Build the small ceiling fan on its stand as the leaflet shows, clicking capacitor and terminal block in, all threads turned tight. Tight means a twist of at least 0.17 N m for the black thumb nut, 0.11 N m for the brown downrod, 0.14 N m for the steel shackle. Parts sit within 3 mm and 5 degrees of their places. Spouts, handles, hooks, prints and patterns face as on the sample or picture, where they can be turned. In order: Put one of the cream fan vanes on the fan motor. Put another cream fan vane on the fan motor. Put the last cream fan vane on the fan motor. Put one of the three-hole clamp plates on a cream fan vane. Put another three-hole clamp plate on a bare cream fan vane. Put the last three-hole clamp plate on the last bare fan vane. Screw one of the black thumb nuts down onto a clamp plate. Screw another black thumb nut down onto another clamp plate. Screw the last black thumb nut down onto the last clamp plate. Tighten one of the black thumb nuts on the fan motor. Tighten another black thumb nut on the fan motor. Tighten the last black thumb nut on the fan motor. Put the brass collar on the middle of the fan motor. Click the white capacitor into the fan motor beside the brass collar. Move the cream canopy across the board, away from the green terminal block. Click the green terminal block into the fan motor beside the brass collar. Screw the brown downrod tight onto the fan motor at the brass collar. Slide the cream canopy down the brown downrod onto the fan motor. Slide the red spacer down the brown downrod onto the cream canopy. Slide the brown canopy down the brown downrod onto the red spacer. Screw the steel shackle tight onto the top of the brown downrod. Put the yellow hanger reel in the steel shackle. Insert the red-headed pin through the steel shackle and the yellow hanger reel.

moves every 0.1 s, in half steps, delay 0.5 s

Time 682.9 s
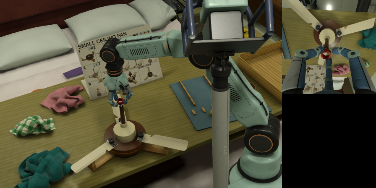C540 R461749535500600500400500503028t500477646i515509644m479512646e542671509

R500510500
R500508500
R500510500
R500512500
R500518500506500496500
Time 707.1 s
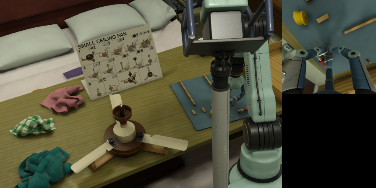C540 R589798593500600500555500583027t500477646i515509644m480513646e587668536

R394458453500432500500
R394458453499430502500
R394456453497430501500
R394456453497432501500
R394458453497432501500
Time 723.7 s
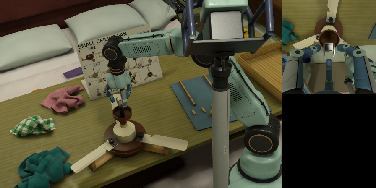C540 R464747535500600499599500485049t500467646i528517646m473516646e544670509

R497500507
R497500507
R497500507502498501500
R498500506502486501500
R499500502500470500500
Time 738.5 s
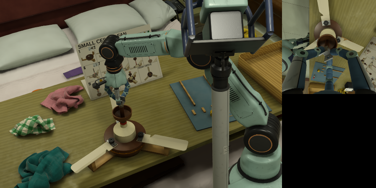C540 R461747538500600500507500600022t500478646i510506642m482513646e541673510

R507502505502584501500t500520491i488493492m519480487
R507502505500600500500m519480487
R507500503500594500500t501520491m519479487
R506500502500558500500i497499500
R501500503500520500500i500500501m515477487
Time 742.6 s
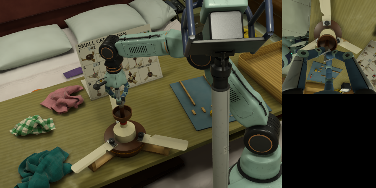C540 R460747537500600500465500594014t500479646i501500637m480511646e541673510

R508502497500392500500t501510496
R509502499500390500500t501510496
R509500499498390499500
R508502501498392499500t501510496i501501500m508489495
R507502503500392500500t501510496
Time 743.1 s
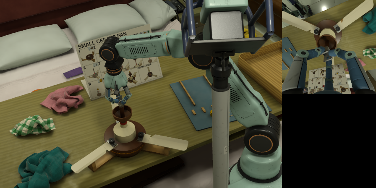C540 R461747535500600500402500520019t500478647i507504641m480511646e542671509

R507502505500392500500t501510496
R506502507500390500500t501510496
R503500508500390500500
R503500510500390500500
R501502509500392500500
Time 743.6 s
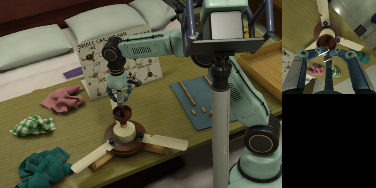C540 R464747534500600500432500427020t500478647i508505641m480511646e545670508

R499502508500392500500
R496500509500390500500
R495502507500398500500
R497502503500436500500
R497502501500476500500
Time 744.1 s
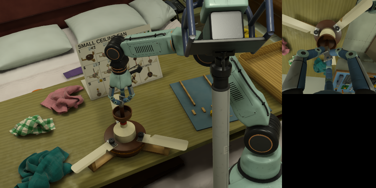C540 R466747537499600500527500404021t500479647i509505641m480512646e546669509

hold
hold
Rt501507498m507492497
Rt500502499m502497499
R499502497t500499500i501501500m499500500
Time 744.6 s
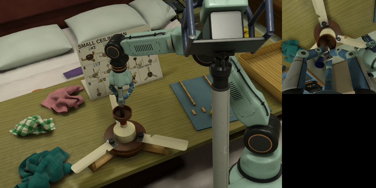C540 R465747539499600500587500451020t500479647i509505641m480512646e545670510

Rt500497500i503502500m497501500
Rt500495500i505503501m495502500
Rt500489500i514508503m489505500
Rt500488500i515508504
Rt500493500i513507504m496502500
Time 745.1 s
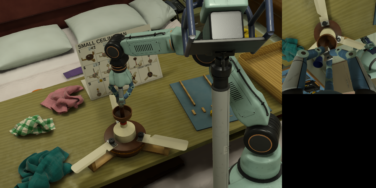C540 R465747539499600500588501452022t500478647i509505641m480513647e545670510

Rt500499500i508504503
Rt500502500
Ri502501501
hold
Ri501501500
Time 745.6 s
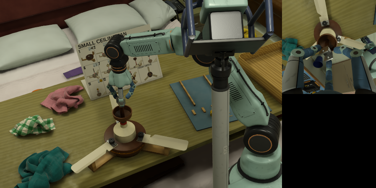C540 R465747538499600500588500452048t500465647i523514645m470517647e545670510

R498500499
hold
R496500499
R497500497
R495500496501500498500
R495500496
R493500497
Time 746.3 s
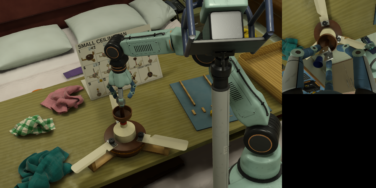C540 R465747538499600500588500452050t500467647i528516647m471517647e545670510

R493500497500502500500
R494500498500514500500
R498500499500530500500
R500500500500550500500
R500500500500570500500
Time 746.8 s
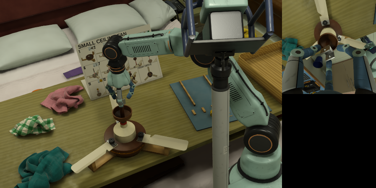C540 R463747537500600500588500452050t500467647i528516647m471517647e543671509

R500500500500592500500
R500500500502608501500
R500500500502616501500
R501500498500618500500
R500500500500618500500
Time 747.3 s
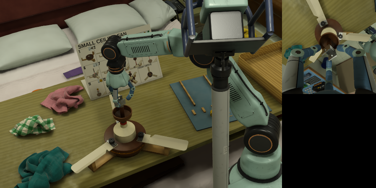C540 R463747537500600500564500424050t500467647i528516647m471517647e543671509

R500500500500616500500
R500500500500616500500
R500500500500616500500
R500500500500618500500
R500500500500618500500
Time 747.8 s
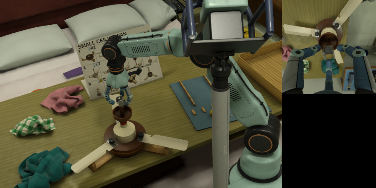C540 R463747537500600500464500407050t500467647i528516647m471517647e543671509

R500500500500618500500
R500500500502616501500
R500500500502618501500
R500498500500618500500
R500500500500618500500
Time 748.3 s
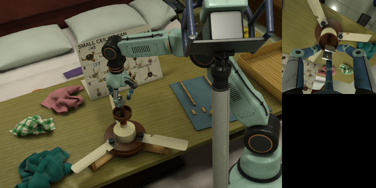C540 R463747537500600500401500489050t500467647i528516647m471517647e543671509

R500500500500616500500
R500500500500616500500
R500500500500616500500
R500500500500618500500
R500500500502616501500
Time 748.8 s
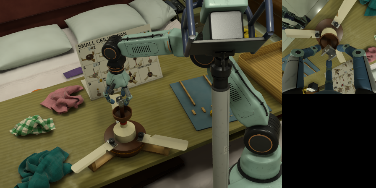C540 R463747537500600500445500584050t500467647i528516647m471517647e543671509

R500500500502608501500
R500500500500596500500
R500500500500564500500
R500500500500532500500
R500500500500512500500
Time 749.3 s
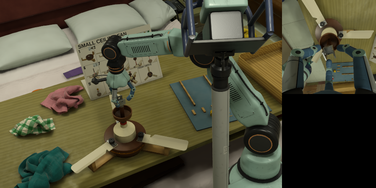C540 R463747537500600500549500587050t500467647i528516647m471517647e543671509

R500500500500504500500
hold
hold
R494500498500502500500t500512500i490494500m510494500
R491500494
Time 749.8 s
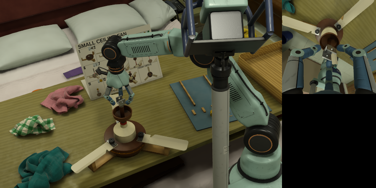C540 R463747537500600500586500552050t500467647i528516647m471517647e543671509

R490500494t500506500i496497500m505497500
R491500494500502500500t500503498i495497497m505497498
Rt500504497i491495495m508495496
R498500499t500507497i488493495m511494495
Rm509495496
R500500500500492500500t500504499i489495496m510495496
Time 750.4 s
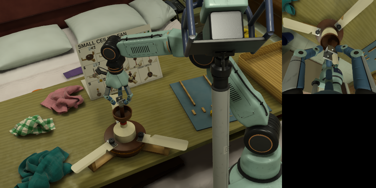C540 R462747536500600500586500550033t500477647i522513647m478513647e542672509

R501500496500450500500
R503500493500408500500
R506498491499388502500
R509498493499382502500
R510500496500380500500
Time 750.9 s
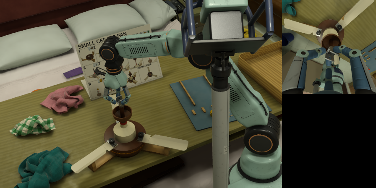C540 R461747536500600500587500550025t500483644i520509646m480510646e541672509

R510500497499380497500
R511498500498380499500
R510500502498382499500
R509500504500382500500
R509498506500384500500
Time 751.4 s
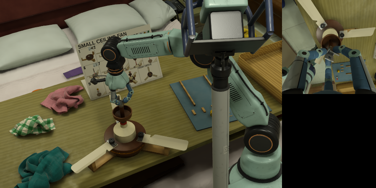C540 R462747535499600500516500599024t500485643i520509646m480509645e544670508

R506498507498382499500
R505500509499380497500
R503500510500382500500
R500498511500384500500
R498498510500384500500
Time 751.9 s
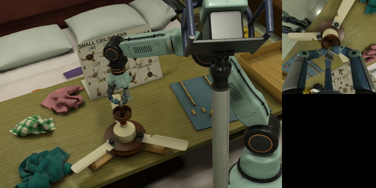C540 R465747536499600500419500559024t500485643i520509646m480509646e545669509

R496500509500382500500
R494500509500384500500
R493500508500382500500
R491500505500382500500
R490500503500382500500
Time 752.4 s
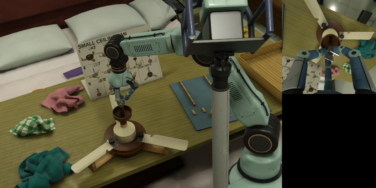C540 R465747538500600500411500454024t500485643i520509646m480508645e544670510

R489500500500382500500
R490500498500384500500
R491500496500382500500
R491500494500390500500
R494500498500432500500
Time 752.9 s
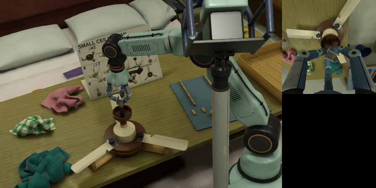C540 R463747539500600500500500400023t500485643i520509646m480508645e542672510

R496500500499476502500
hold
hold
Ri490496496
Rt500496501i494498498m506500498
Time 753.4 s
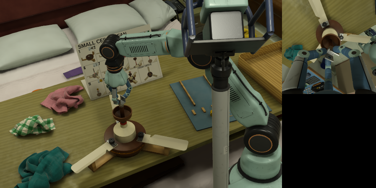C540 R461747538501600500586500448023t500485643i520509646m480508645e541673510

R498500499t500488503i502503500m498504500
Rt500484503i508506501m493507501
Rt500487502i509507501m492507501
R500500500i508506501m492507501
Ri504503500m497503500
Ri501500500m499501500
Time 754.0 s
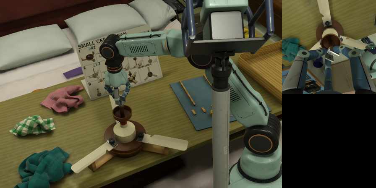C540 R461747538500600500588500453025t500483644i520510646m479509646e541672510

hold
R501500498
R503500499
R505500498
R506500496
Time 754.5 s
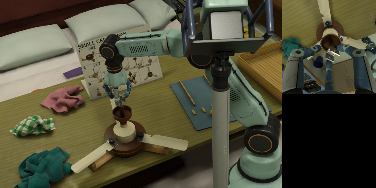C540 R461747538500600500588500452050t500468646i529517647m471517646e541672510

R509500495
R509500495500502500500
R506500496500514500500
R503498499500528500500
R500498500500550500500
R499500502500572500500
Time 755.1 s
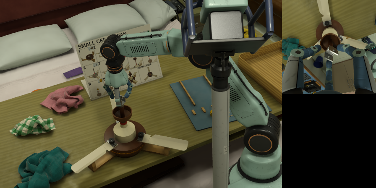C540 R462747538500600500588500452050t500468646i529516647m471517646e543671510

R500500500500594500500
R500500500500610500500
R500500500500616500500
R500500500500618500500
R500500500500618500500
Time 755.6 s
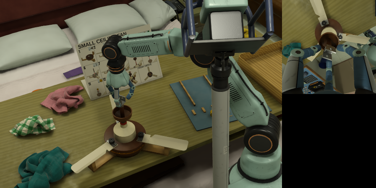C540 R463746537500600500571500429050t500468646i529516647m471517646e543671509

R500500500500616500500
R500500500500618500500
R500500500500618500500
R500500500500618500500
R500500500500618500500
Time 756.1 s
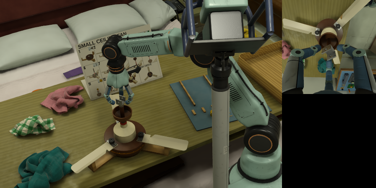C540 R463747537500600500475500403050t500468646i529516647m471517646e543671509

R500500500500618500500
R500500500500616500500
R500500500500616500500
R500500500500618500500
R500500500500618500500
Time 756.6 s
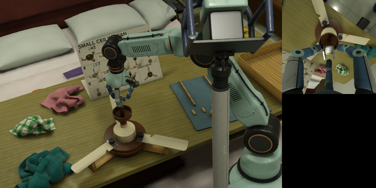C540 R463747537500600500402500479050t500468646i529516647m471517646e543671509

R500500500500616500500
R500500500500618500500
R500500500500618500500
R500500500502618501500
R500500500502618501500
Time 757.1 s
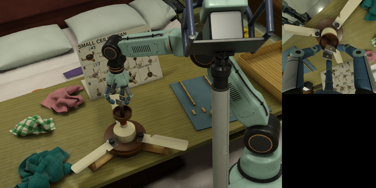C540 R463747537500600500437500577050t500468646i529516647m471517646e543671509

R500500500500610500500
R500500500500596500500
R500500500500564500500
R500500500500532500500
R500500500500512500500
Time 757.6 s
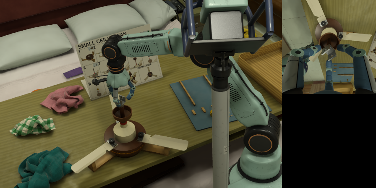C540 R463747537500600500541500591050t500468646i529516647m471517646e543671509

R500500500500504500500
hold
hold
R505500498t500511500i489494500m510494500
R509500493500502500500
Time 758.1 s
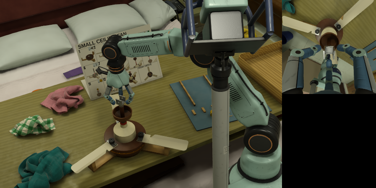C540 R463747537500600500586500550050t500468646i529516647m471517646e543671509

R511500494t500508500i493496500m507496500
R509502495t500502499i496498498m503498499
R505500498t500505497i492496496m505497497
Rt500507496i490494494m507496495
R503500499i491494495m506496496
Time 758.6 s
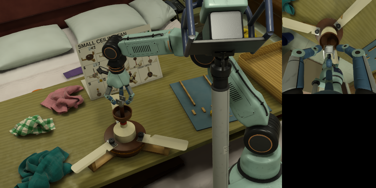C540 R464746536500600500587500549036t500475647i522513647m477513647e544670509

R503500499500492500500t500510497i491493496m506497498
R503498503500452500500t500509497i494493497m502499500
R503498508500408500500t500509497i493492497m502499500
R503498510500386500500
R500498511500384500500i493491497
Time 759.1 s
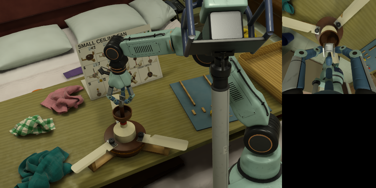C540 R465747536500600500587500549027t500476646i519512645m486508642e545669509

R498500510500382500500t500509497i493490496m501499500
R496500509498382499500
R494500509498382499500
R493500508500382500500
R491500505500382500500
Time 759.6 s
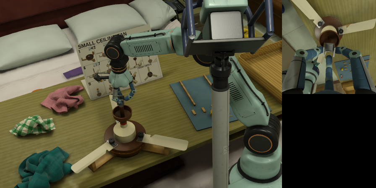C540 R465747538500600500527500596023t500477646i518513646m489507642e545669509

R490500503500382500500i493489496m501500500
R491500501498382499500
R490500498498382499500
R491500496500382500500
R491500494500382500500
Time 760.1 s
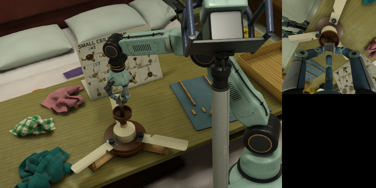C540 R463747539500600500426500568022t500477646i518513646m489506642e543671510

R494500493500384500500
R495500491498382499500t500510497i494488496
R497500490498380499500
R500500489500382500500
R502500490500384500500
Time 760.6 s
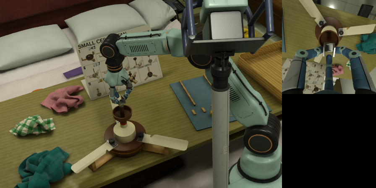C540 R461746539500600500406500465022t500477646i518512646m490506642e541673510

R504500491500384500500
R506500491500384500500
R509500493498384499500
R510500496498382499500
R510500497500390500500
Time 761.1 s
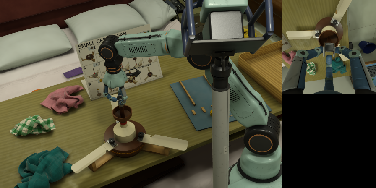C540 R460746536501600500489500401022t500478647i519512646m490506642e541672509

R507500499500430500500
hold
Rt499508497i494489497m499500501
Rt500506498i497493498m496502502
R500502500500500500500t500503499i498495499
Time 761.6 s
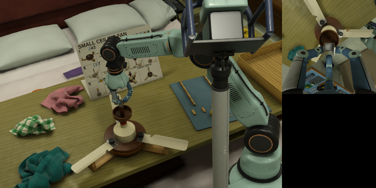C540 R463746535500600501582500443022t500478647i519512646m490506642e544670508

R500502500t500501499i499498499m500501500
Rt500499500i501500500m501499499
Rt500497500i503501500m500500499
Rt500496500i504502500m497502500
Rt500490499i509505499m488507502
Rt500491500i509504500m487507503
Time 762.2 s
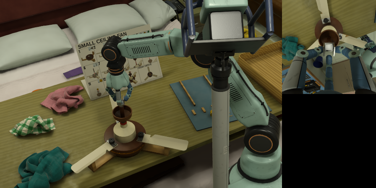C540 R463746534500600501588500452025t500477647i520512647m487508644e544670508

Rt500495500i505502500m488506503
Rm493504502
Rt500501500m496502501
hold
hold
R501500503m499501500
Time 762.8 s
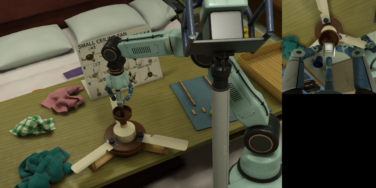C540 R463746534500600501588500452046t500467647i528517647m478513645e544670508

R500500504
R500500504
R500500504
R500500506
R499500508
R498500510498502499500
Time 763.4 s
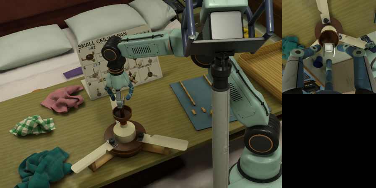C540 R463746535500600501588500452050t500467647i529517647m472516646e544670508

R500500506498514499500
R501500503500528500500
R501500498502550501500
R501500498500572500500
R500500500500594500500
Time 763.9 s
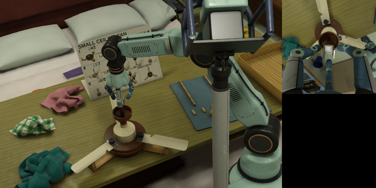C540 R463746537500600500587500452050t500467647i529517647m472516646e543671509

R499500502500610500500
R500500500500618500500
R500498500500618500500
R500498500501620498500
R500500500501620498500
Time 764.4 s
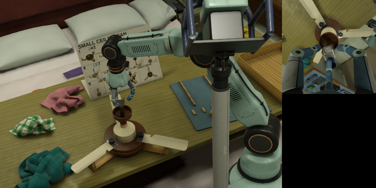C540 R463746537500600500549500413050t500467647i529517647m472516646e543671509

R500502500502616501500
R500500500502618501500
R500500500500618500500
R500500500500618500500
R500500500500618500500
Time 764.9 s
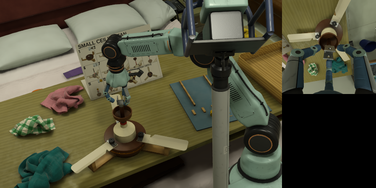C540 R463746537500600500445500417050t500467647i529517647m472516646e543671509

R500500500500618500500
R500500500500618500500
R500500500502618501500
R500500500502618501500
R500500500500618500500
